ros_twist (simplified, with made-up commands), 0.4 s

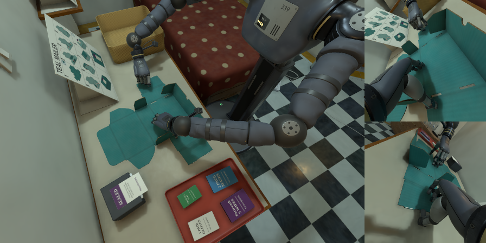R 531 -287 802, 4 14 -99, 22 96 15, 30, tips 15 15 108, 16 77 108, 6 43 74, -10 40 66, -22 39 60. L 573 15 814, 3 -4 -100, -19 98 -4, 96, tips 15 16 121, 21 -106 124, 5 -105 125, -13 -107 122, -28 -104 102. Camera 714 339 1513, -27 -39 -88, -85 52 3

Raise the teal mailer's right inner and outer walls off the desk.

right_twist: {linear: {x: 0.000, y: 0.013, z: 0.048}, angular: {x: 0.03, y: -0.01, z: 0.00}}
right_gripper: {position: 0.016}
right_thumb: {thumb_x: 0.002, thumb_y: 0.002, thumb_z: -0.001}
right_index: {index_x: 0.000, index_y: 0.000, index_z: 0.000}
right_middle: {middle_x: 0.000, middle_y: 0.000, middle_z: 0.000}
right_ring: {ring_x: 0.000, ring_y: 0.000, ring_z: 0.000}
right_little: {little_x: 0.000, little_y: 0.000, little_z: 0.000}
left_twist: {linear: {x: 0.000, y: 0.000, z: 0.000}, angular: {x: 0.00, y: 0.00, z: 0.00}}
left_gripper: {position: 0.092}
left_thumb: {thumb_x: -0.001, thumb_y: -0.004, thumb_z: 0.004}
left_index: {index_x: 0.000, index_y: 0.000, index_z: 0.000}
left_middle: {middle_x: -0.003, middle_y: -0.002, middle_z: 0.000}
left_ring: {ring_x: 0.000, ring_y: 0.000, ring_z: 0.000}
left_little: {little_x: 0.000, little_y: 0.000, little_z: 0.000}
